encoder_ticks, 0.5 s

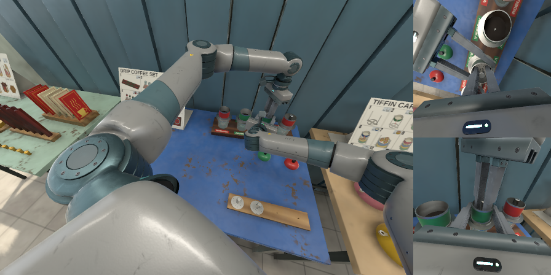R joints 82 -8 -112 85 4 -80 110, 729 220 124, 95 21 -25, 22 -98 0, 57. L joints 95 30 -100 74 96 -84 -168, 726 219 126, -1 0 -100, 52 86 0, 19. Torso joints 675. Base. Head 44 49. Camera 113 57 597, 47 46 -75, 70 -72 0
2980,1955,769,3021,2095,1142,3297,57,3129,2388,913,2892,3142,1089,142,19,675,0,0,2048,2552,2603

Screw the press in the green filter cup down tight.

2979,1955,769,3021,2095,1142,3297,48,3142,2388,894,2897,3154,1101,707,20,676,0,0,2048,2551,2603
